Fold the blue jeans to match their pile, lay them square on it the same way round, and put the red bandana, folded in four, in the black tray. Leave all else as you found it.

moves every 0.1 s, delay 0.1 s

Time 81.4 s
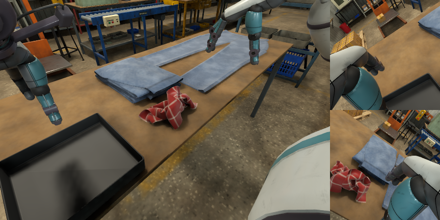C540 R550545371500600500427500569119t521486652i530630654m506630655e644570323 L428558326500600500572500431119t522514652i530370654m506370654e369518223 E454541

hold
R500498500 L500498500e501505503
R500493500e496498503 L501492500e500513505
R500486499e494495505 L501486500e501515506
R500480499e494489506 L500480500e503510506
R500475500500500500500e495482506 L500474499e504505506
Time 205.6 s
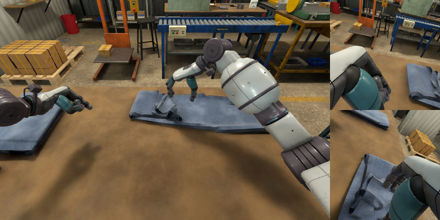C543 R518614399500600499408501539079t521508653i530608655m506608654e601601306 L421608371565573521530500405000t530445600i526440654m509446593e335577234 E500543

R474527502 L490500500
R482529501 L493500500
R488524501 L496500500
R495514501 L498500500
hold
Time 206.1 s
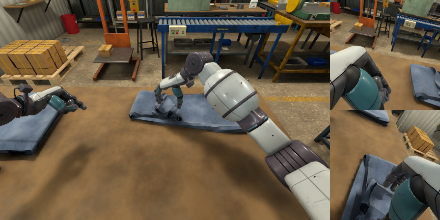C543 R505626400500600499410501543079t521508653i530608655m506608654e593606306 L416607370565573521530500405000t530445600i526440654m509446593e334572232 E500543

hold
hold
R500501500
R500503500
R500505500
R500506500
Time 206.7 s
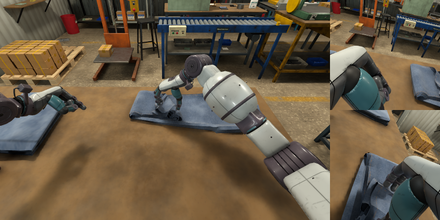C543 R505628400500600500410500543079t521508653i530608655m506608654e592607306 L415608370565573521530500405000t530445600i526440654m509446593e334572232 E500543

R500507500
R500507500
R500506500
R500506500
R500506499
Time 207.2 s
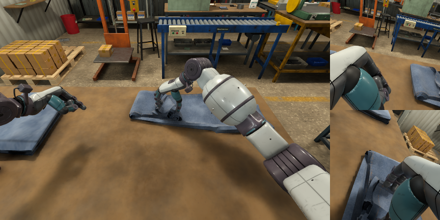C543 R505631400500600500410500543079t521508653i530608655m506608654e592608305 L415608370565573521530500405000t530445600i526440654m509446593e334572232 E500543

R500506499
R500506500
R500506500500501501500
R499506500
R500506500
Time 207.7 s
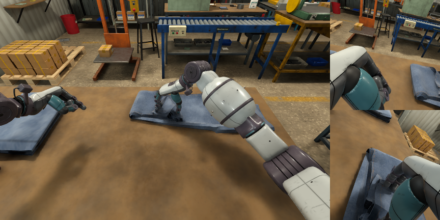C543 R505634400500600500410500543079t521508653i530608655m506608654e592610304 L415608370565573521530500405000t530445600i526440654m509446593e334572232 E500543

R500507500
R500507500
R500506500
R500506500t501499500
hold
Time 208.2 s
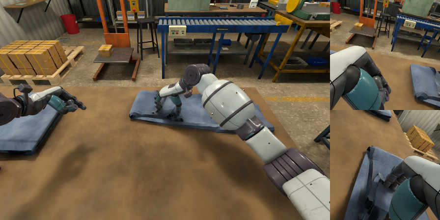C543 R505637400499600500410499543080t521508653i530608655m506608654e592611303 L415608370565573521530500405000t530445600i526440654m509446593e334572232 E500543

Ri501501500
R500500500
hold
Ri500501500
hold
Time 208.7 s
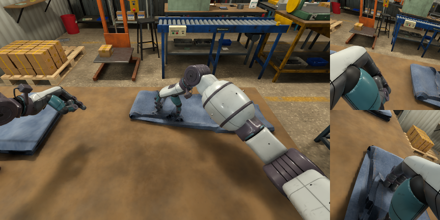C543 R505638400499600500410499543081t521507653i530608655m506608654e592611303 L415608370565573521530500405000t530445600i526440654m509446593e334572232 E500543

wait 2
Rt500502500i500498500m500497500
Rt500505500i500495500m500495500
hold
Rt500505500i500495500m500495500
Rt500505500i500495500m500495500
Ri500495500m500495500
Rt500505500i500495500m500495500
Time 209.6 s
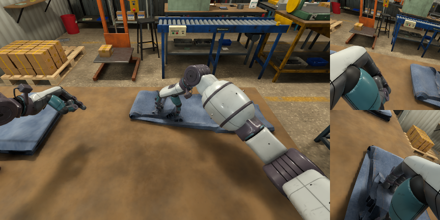C543 R505638400499600500410499543069t521512653i530601655m506602654e592611303 L415608370565573521530500405000t530445600i526440654m509446593e334572232 E500543

Ri500495500m500495500
Rt500505500i500495500m500495500
Ri500495500m500495500
Rt500505500i500495500m500495500
Rt500505500i500495500m500495500
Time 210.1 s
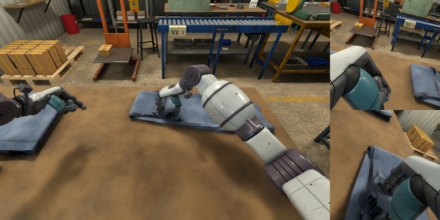C543 R505638400499600500410499543059t522516653i530595655m506596654e592611303 L415607370565573521530500405000t530445600i526440654m509446593e334572232 E500543

Rt500505500i500495500m500495500
Rt500505500i500495500m500495500
Rt500505500i500495500m500495500
Rt500505500i500495500m500495500
Rt500506500i500495500m500495500
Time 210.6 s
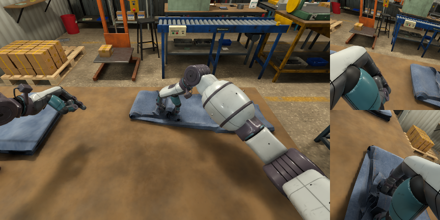C543 R505638400499600500410499543049t522520653i530588655m506589655e592611303 L415607370565573521530500405000t530445600i526440654m509446593e334572232 E500543

Ri500494500m500495500
Rt499506500i500494500m500495500
Rt499506500i500494500m500495500
Rt499507500i500494500m500494500
Rt500508500i500493500m500494500
